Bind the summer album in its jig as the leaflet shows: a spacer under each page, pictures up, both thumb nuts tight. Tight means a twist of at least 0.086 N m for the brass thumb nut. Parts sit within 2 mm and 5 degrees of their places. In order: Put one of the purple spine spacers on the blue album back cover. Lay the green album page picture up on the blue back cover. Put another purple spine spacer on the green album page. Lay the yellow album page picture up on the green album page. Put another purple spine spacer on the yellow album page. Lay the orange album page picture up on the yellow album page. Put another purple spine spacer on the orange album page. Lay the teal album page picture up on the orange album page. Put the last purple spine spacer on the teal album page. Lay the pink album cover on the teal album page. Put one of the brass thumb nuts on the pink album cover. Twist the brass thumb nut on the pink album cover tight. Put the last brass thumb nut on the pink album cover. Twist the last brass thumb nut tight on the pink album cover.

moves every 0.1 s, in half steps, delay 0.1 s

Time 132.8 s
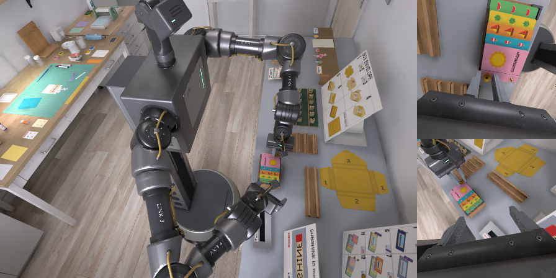C552 R537715349547571553574500433098e463657266 L554740405500600500401500517025e562634454

L498500501500382500500
L500500500500382500500
L500500500500384500500
L500500500500384500500
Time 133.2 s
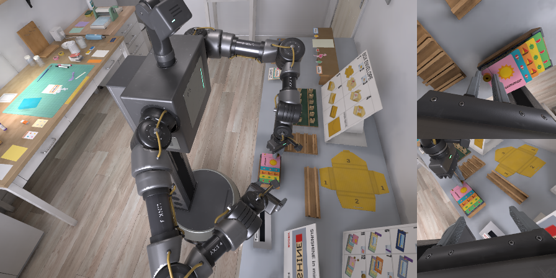C552 R537715349547571553574500433098e463657266 L554740405500600500421500439025e563640457

L500500500500384500500e499522510
L500500500500382500500
L500500500500382500500e499506498
L498500501500382500500e500502500
